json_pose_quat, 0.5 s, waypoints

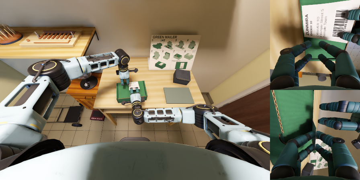R 466 6 980, 95 11 -31, 29 11 95, 0, tips 19 -5 130, 19 7 131, -19 4 131, -19 -7 130. L 528 72 985, 0 0 -100, -99 -11 0, 15, tips 18 16 131, 19 -16 131, -19 -16 131, -19 16 131. Base. Head 0 58. Camera 123 1 1524, 53 0 -85, 0 -100 0
{"right": {"position": [0.466, 0.006, 0.980], "rotation": [0.408, 0.515, 0.622, 0.425], "gripper": 0.000, "thumb": [0.019, -0.005, 0.130], "index": [0.019, 0.007, 0.131], "middle": [-0.019, 0.004, 0.131], "ring": [-0.019, -0.007, 0.130]}, "left": {"position": [0.528, 0.072, 0.985], "rotation": [0.001, 0.745, -0.667, 0.000], "gripper": 0.015, "thumb": [0.018, 0.016, 0.131], "index": [0.019, -0.016, 0.131], "middle": [-0.019, -0.016, 0.131], "ring": [-0.019, 0.016, 0.131]}, "base": [0.000, 0.000, 0.000], "head": [0.001, 1.011]}

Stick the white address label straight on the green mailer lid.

{"right": {"position": [0.458, 0.005, 0.970], "rotation": [0.327, 0.563, 0.678, 0.341], "thumb": [0.019, 0.005, 0.125], "index": [0.019, -0.012, 0.120], "middle": [-0.019, -0.016, 0.118], "ring": [-0.019, 0.009, 0.122]}, "left": {"position": [0.537, 0.015, 0.976], "rotation": [0.000, 0.745, -0.667, 0.001], "thumb": [0.018, 0.016, 0.132], "middle": [-0.019, -0.016, 0.132], "ring": [-0.019, 0.016, 0.132]}}
